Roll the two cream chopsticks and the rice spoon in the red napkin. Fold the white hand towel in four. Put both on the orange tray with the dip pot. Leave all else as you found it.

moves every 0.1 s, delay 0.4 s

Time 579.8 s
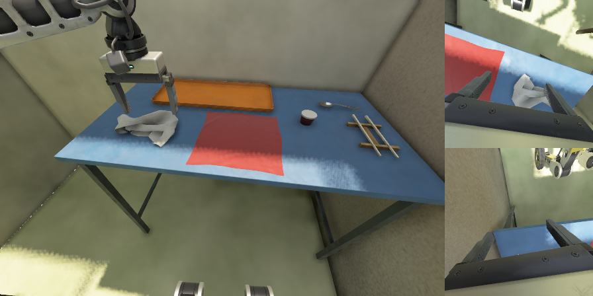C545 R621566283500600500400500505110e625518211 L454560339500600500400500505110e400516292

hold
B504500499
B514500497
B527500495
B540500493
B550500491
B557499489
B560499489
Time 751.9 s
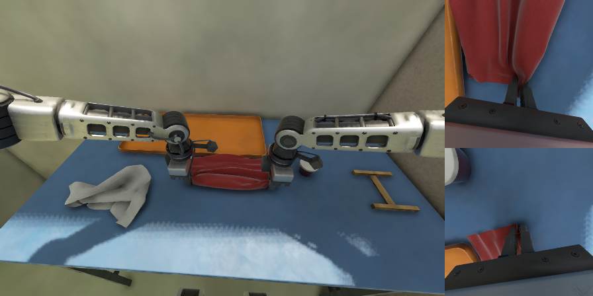C545 R537618321500600500493500400009e596538289 L471617326500600501493501400008e409537300

hold
R500499495 L500501494
R499495487 L499497487
R499494475 L498497474e492494496
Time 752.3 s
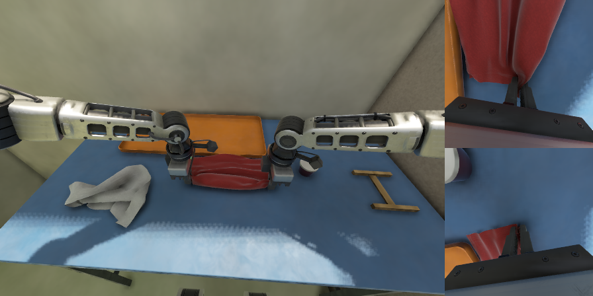C545 R537618321500600500494500400008e596538289 L471617326500600501493501400008e409537300

R498495464e510494493 L498497462
R498498457 L498498456499499500495
R497500455 L497500454
R497501454 L497500453
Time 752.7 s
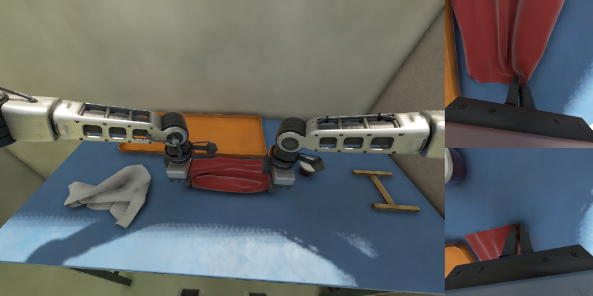C545 R537616317500600500494500400008e597538288 L471616322500600501493501400004e408536299

R498499454 L497499453
R498496456 L497497455
R498492463 L498492462e498498499
R499485491 L499485491
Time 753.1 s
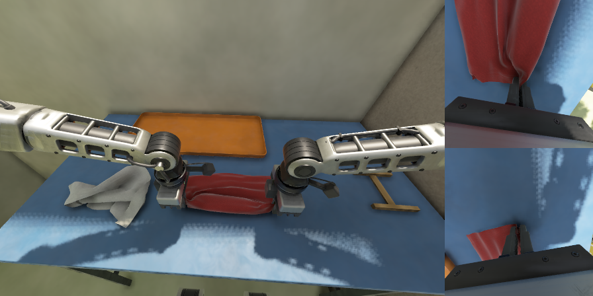C545 R535616298500600500494500400008e602537284 L470616303500600500494500400003e403535296

R501481522 L501481522
R502487540e498486502 L502487540
R503495545e496489504 L503495546
R503499547 L503499548
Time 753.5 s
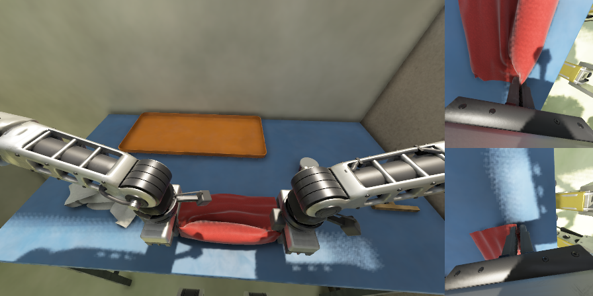C545 R534613281500600500494500400008e604539283 L468613285500600500494500400003e400537295

R503501548 L503500547
R502501547 L503501547
R502501546 L503502547
R503504546 L503504546
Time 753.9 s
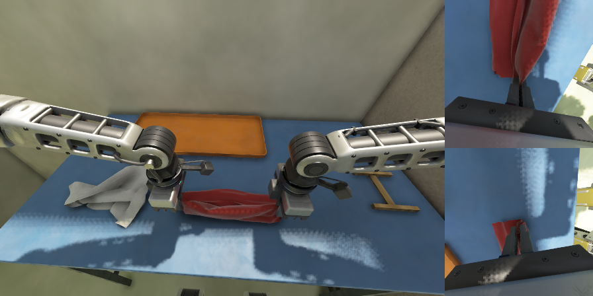C545 R536608298500600500494500400008e604533283 L469608303500600499494499400003e401532295

R503509544 L502508544
R502513538e483505511 L502513538501500500500
R501516530 L502516530
R501514519 L501515518
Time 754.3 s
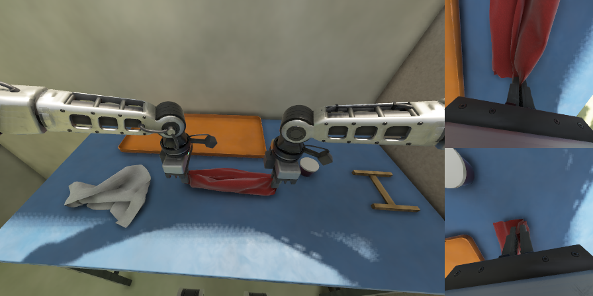C545 R537609319500600499494499400008e599534287 L471609324500600499494499400003e406532298

R501511509 L500511509
R501506503 L500506503
R500502501
L499502500
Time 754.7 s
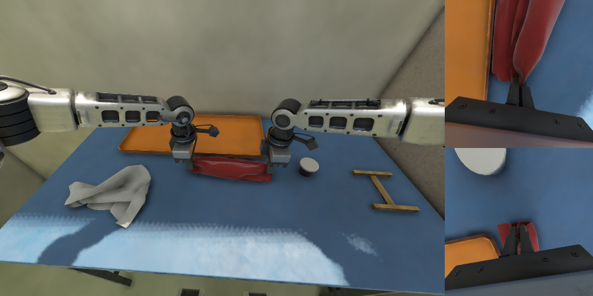C545 R538615334500600499494499400008e592537292 L472615339500600499494499400003e414537302

hold
R500500499 L499502499
R500499494 L499501493
R500499486 L499500485
R499499477 L498500477e490495496
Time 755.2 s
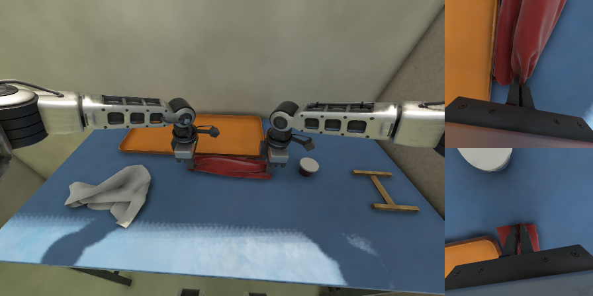C545 R538617336500600500494500400008e590539293 L472617340500600500494500400003e415538302

R499500471 L498500470e488494495
R499500468 L498501467e487496494
R498500468 L498501467
R498501472 L498500472
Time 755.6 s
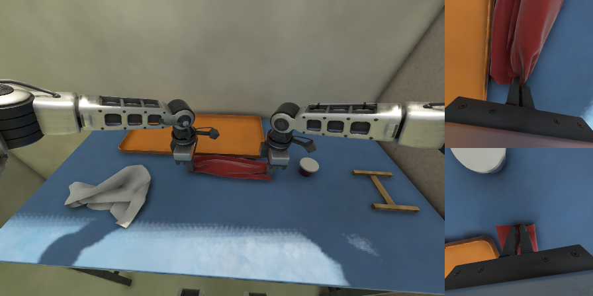C545 R538617333500600500494500400008e592538291 L472617337500600500494500400003e414538302

R499502478 L498501479
R499500489 L500501489
R500500497 L500501496
hold
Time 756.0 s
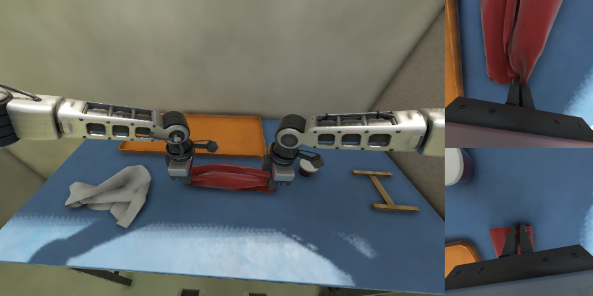C545 R537617318500600500494500400008e598538287 L471617322500600500494500400003e407536299

hold
hold
hold
L500499500500500500529
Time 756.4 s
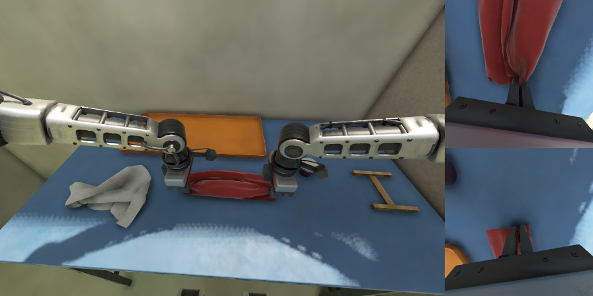C545 R537617313500600500494500400008e599538287 L470617318500600500494500400003e406536298

L500498500
L500493500
L500488502
L498481514
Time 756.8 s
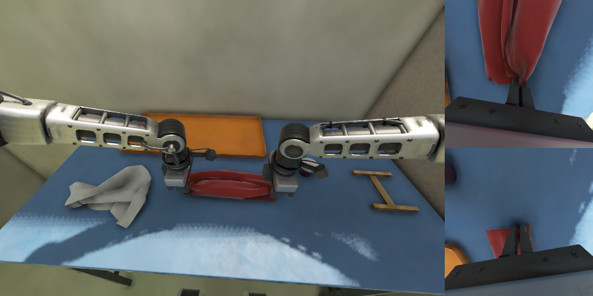C545 R537617313500600500494500400008e599538287 L470617318500600500494500400003e406536298

L495478526
L494486531
L495496529
L497500518
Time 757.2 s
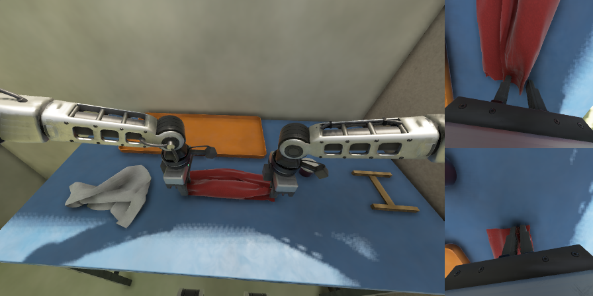C545 R537617313500600500494500400008e599538287 L470614318500600500494500400032e406535298

hold
hold
hold
hold
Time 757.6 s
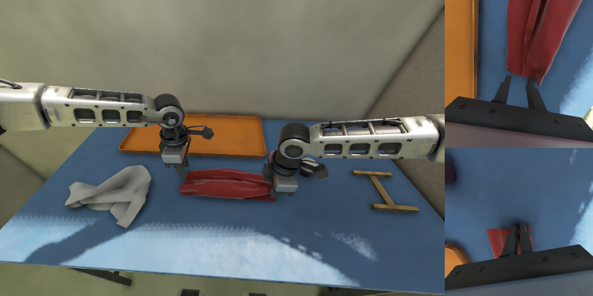C545 R537617313500600500494500400008e599538287 L468608331500600500494500400032e407533299

hold
L505509502500500500480
L509517503
L509521503
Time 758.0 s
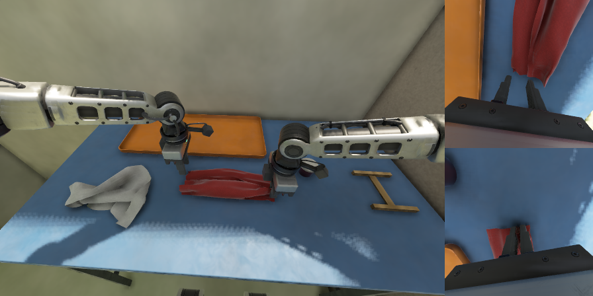C545 R537617313500600500494500400008e599538287 L468608332500600500494500400032e407533299

L507519503
L505515501
L502509501
L500504507
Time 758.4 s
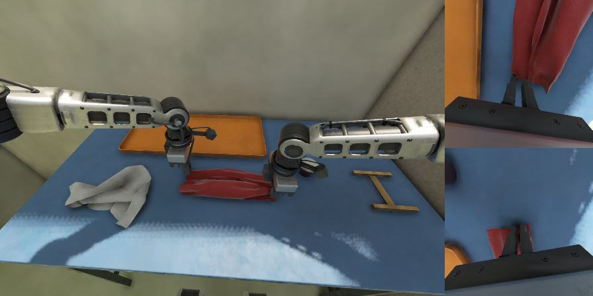C545 R537617313500600500494500400008e599538287 L471614333500600500494500400012e411536300

L500503513
L499503519
L499503522
L499503523
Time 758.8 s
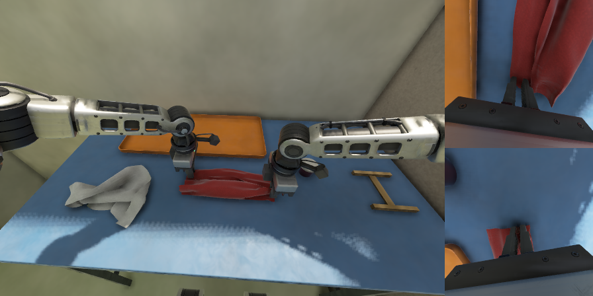C545 R537617314500600500494500400008e599538287 L472618333500600500494500400012e412538301

L499501521
L499495513
L499487504e501490502
Re499498501 L498478494
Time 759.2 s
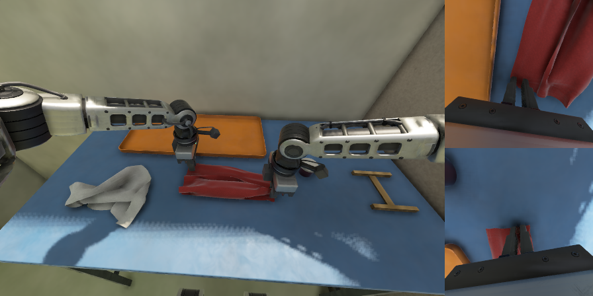C545 R537617314500600500494500400008e599538287 L472618343500600500494500400012e417540303

L496475485
L495480474
L495489467
L497496478
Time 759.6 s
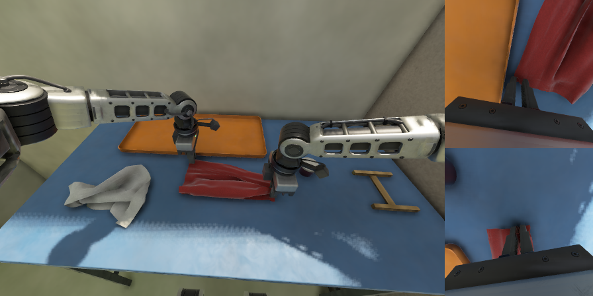C545 R537616313500600500494500400008e599537287 L472613346500600500494500400012e419537304

L499499493
hold
hold
L500501495500500500540
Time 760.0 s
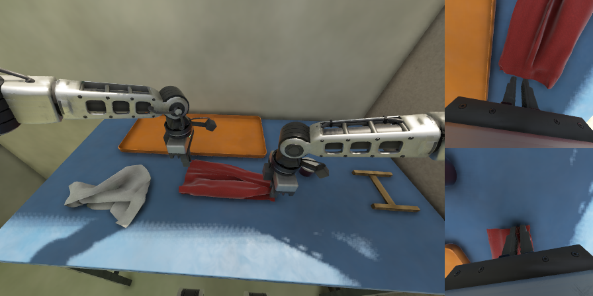C545 R537616314500600500494500400008e599537287 L470606335500600500494500400012e410531301

L500501488500500500540
L499501483500501500540
L499501481499500500525
L500503480499500500500
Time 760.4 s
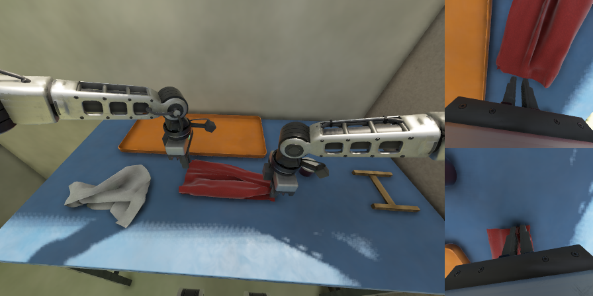C545 R537616313500600500494500400008e599537287 L470607333500600500494500400025e409531300

L500507482
L500513488
L500517494
L500518498
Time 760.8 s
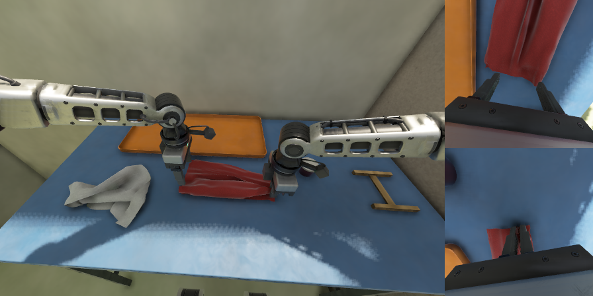C545 R537616313500600500494500400008e599537287 L470607325500600500494500400078e406531298

L500516499
L500512500
L500510500
hold
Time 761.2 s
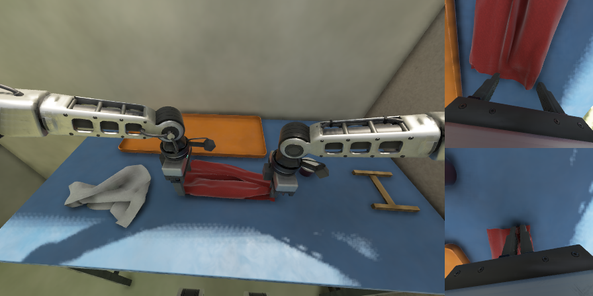C545 R537616313500600500494500400008e599537287 L469614321500600499493499400078e406535298

hold
hold
L500503499499501500460
L500503499499502500460
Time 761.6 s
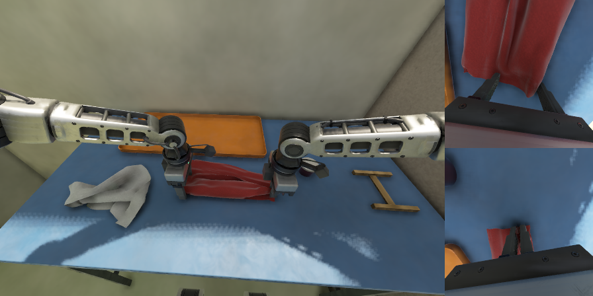C545 R537616314500600500494500400008e599537287 L470618322500600500493500400077e407537298

L500502498499502500460
L500502497499502500490
L500502497499501500490
L500502498499499500490
L500502498499498500490
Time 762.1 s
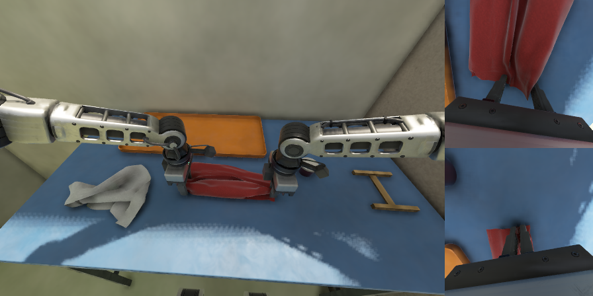C545 R537616314500600500494500400008e599537287 L470618322500600500492500400026e407536298

L500502498499498500492
L500502498499498500492
L500502499499499500492
hold
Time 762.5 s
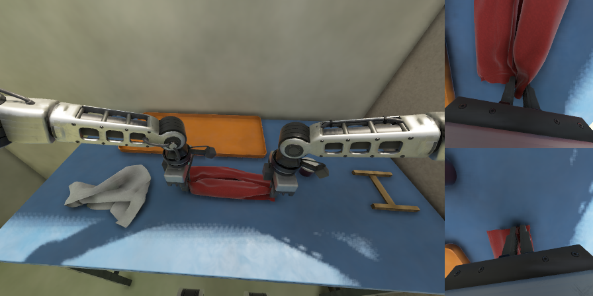C545 R537616314500600500494500400008e599537287 L470618321500600500492500400015e407536298

hold
hold
hold
R500498499 L500498498
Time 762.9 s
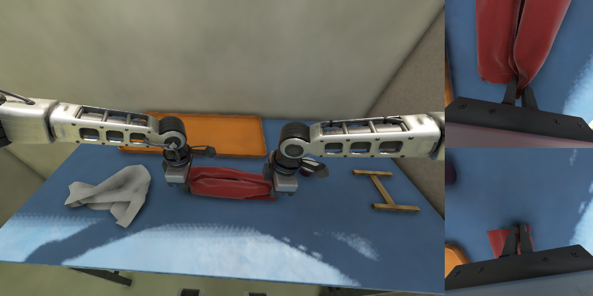C545 R537616314500600500494500400008e599537287 L470618321500600500494500400007e407537298

R500495499 L500493497
R500490498 L500487495
R500487496 L499484492501500500500
R500487496 L499486490
R500490496 L499489491
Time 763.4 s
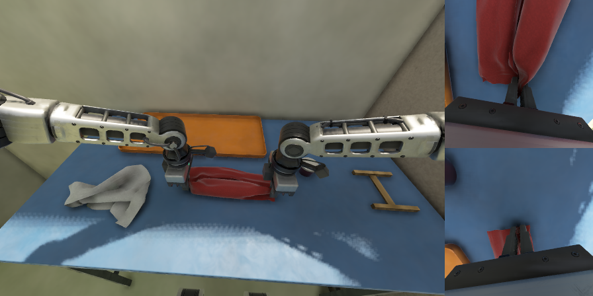C545 R537616313500600500494500400008e599537287 L470617320500600499494499400007e407536298

R500495498 L500494495
L500498498
hold
hold
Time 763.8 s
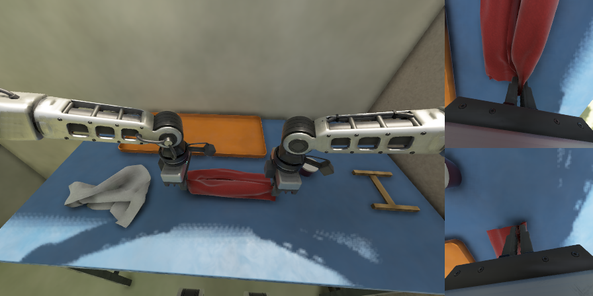C545 R537611312500600500494500400008e600534286 L470611317500600500494500400007e404534297

R500500500
R500498499 L500498499
R500489493e501499499 L500489493e498491499
R499478485 L499478485
R499468477 L499468477
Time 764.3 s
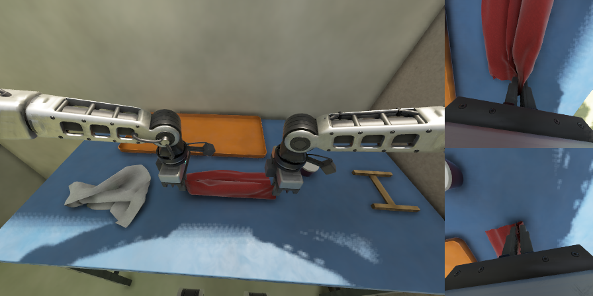C545 R537610311500600500494500400008e601534286 L470610316500600500494500400007e404533297

R498462472e508477492 L498462472
R498462468e507476492 L498461468
R499468470e506481492 L498467470
R500492493 L499492493
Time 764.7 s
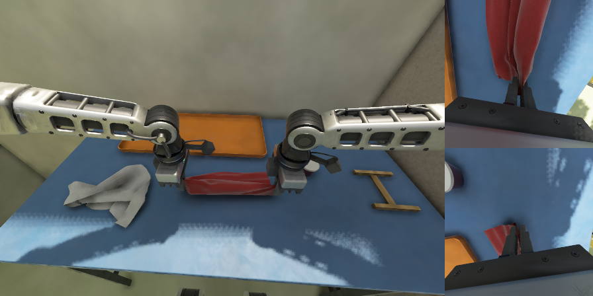C545 R536604308500600500494500400008e602532284 L469604312500600500494500400007e402529296

R501517519 L501518519
R501530534 L503531534
R502532539 L503532539
R502530541 L502530541
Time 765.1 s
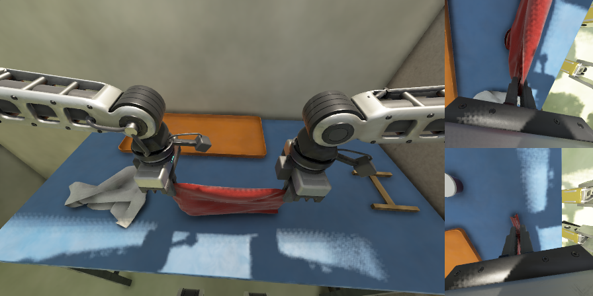C545 R536588295500600501494501400008e605523281 L469588299500600501494501400007e398522292

R503528543 L502528543
R503526544 L502526544
R502524543e482511513 L503524544e522510511
R502520537e483509511 L503520537e520510510
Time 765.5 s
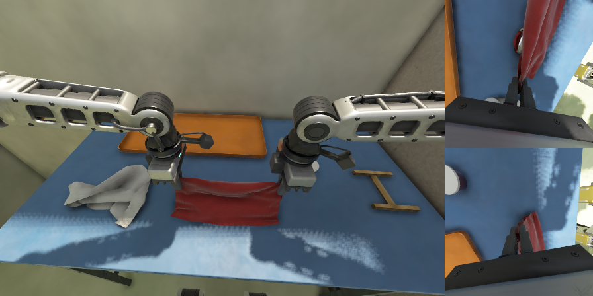C545 R536599307500600500494500400008e603529284 L470599311500600500494500400007e401527295

R502516529e486509509 L502516529e517511507
R501512519e491507505 L501512519
R500508512 L501508511
R500504505 L500504505
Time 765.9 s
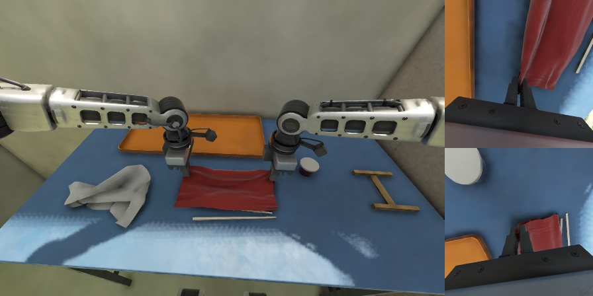C545 R537611326500600499494499400008e596535289 L471611330500600499494499400007e410533300

L500501502
R500500500
hold
R500500501 L500500500
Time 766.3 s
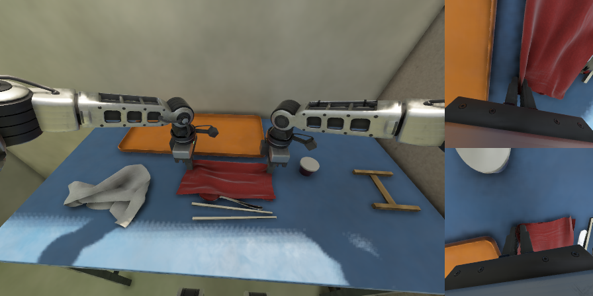C545 R538616335500600500494500400008e591538292 L471616340500600500494500400007e415537302

R500499503 L500499503
R500498506 L500498507
R501499510 L501499510
R501500512 L501500511
R500500511 L501500510
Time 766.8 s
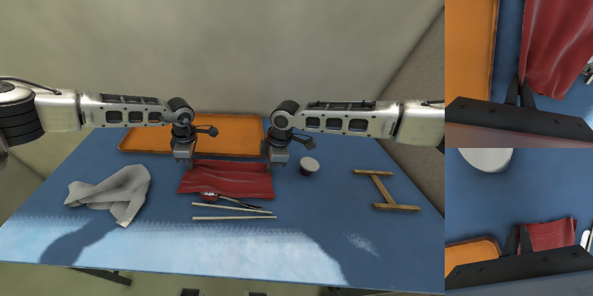C545 R538616336500600500494500400008e591538292 L471616340500600500494500400007e415537302

R500500508 L501501508
R500500504 L500501505
L500500502
R500500501
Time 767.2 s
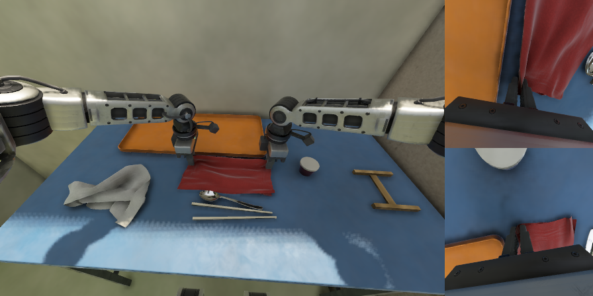C545 R538616340500600500494500400008e589538293 L472616345500600500494500400007e417537303

hold
R500500500500500500515 L500500500500500500517
L500499500
R500498500 L500498500
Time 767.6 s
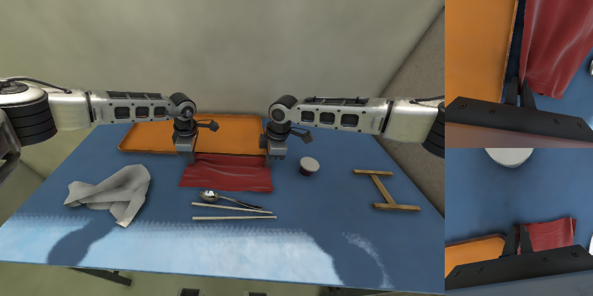C545 R538616342500600500494500400008e587539294 L472616346500600500494500400007e418538304

R500493500 L500493500
R501487498 L501487499
R503479489 L507478491500501499500
R506474477 L514473481500503498500
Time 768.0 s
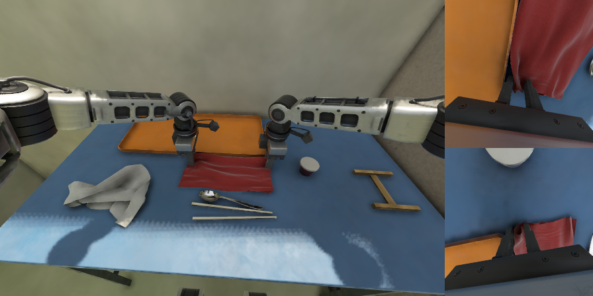C545 R538616342500600500494500400023e587539294 L472616346500600500494500400024e418538304

R509481464e527484484 L522481469499505497500
R512493454e529490481 L528492461499506496500
R513500450e530497477 L531498458499506495500
R513500450e529499476 L531498457499506495500
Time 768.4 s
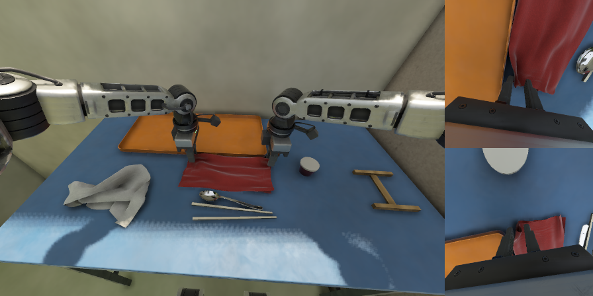C545 R539609339500600500494500400023e590536293 L474608344501600500492500400024e417535303

R512500450e526499476 L531498457499506495500
R512500451e524498474 L531500459499506495500
R511500459e519499478 L527506469499504497500
R508500469 L522510480499502498500
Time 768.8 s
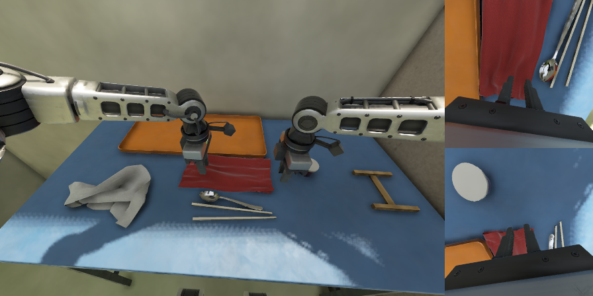C545 R544606319500600500494500400023e603532284 L486605327507600499484500401024e416532303

R504500483 L512507491
R501501494 L503502497
hold
hold
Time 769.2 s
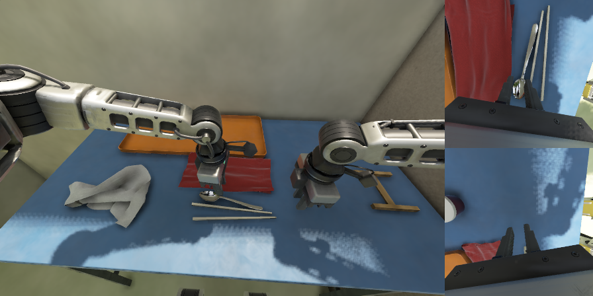C545 R549606298500600501494500400023e614532272 L500607310513599497476500403024e423535305

L500506499500500500493
L500512498
L500515498
L500515499
